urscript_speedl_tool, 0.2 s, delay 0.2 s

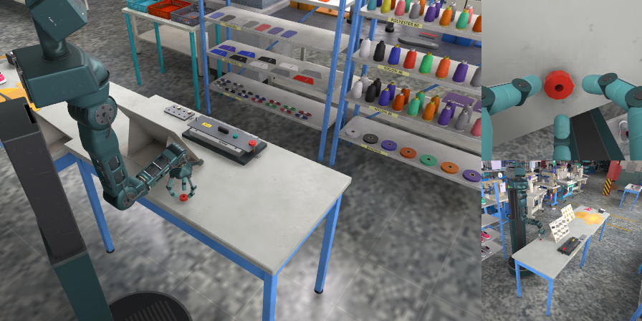R -252 1162 1254, 0 99 -13, 0 -13 -99, 49, tips 0 -33 153, 29 16 153, -28 16 152. Base. Camera 1204, -1 62 78, 100 1 0

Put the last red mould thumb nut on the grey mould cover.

speedl(in_tool([0.000, -0.004, 0.022, 0.00, 0.00, 0.00]), a=5)
rq_move(170)
set_thumb([0.000, 0.000, 0.000])
set_index([0.000, 0.000, 0.000])
set_middle([0.000, 0.000, 0.000])
set_base([0.000, 0.000, 0.00])
